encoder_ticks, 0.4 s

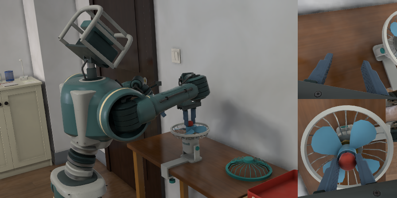R joints 99 1 -101 66 -78 84 149, 507 44 188, 0 0 -100, -100 -7 0, 32. L joints 39 59 -32 121 -118 78 20, 486 249 193, 52 -24 -82, -42 -91 0, 56. Torso joints 366. Base. Camera -433 -1238 717, 48 84 -25, 86 -51 -7
3169,2060,902,2799,1164,3005,3747,32,2494,2724,1680,3423,709,2933,2279,56,366,0,0,2048

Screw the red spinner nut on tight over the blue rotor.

3150,2064,934,2800,1132,3023,3112,45,2494,2723,1680,3423,709,2933,2279,56,366,0,0,2048
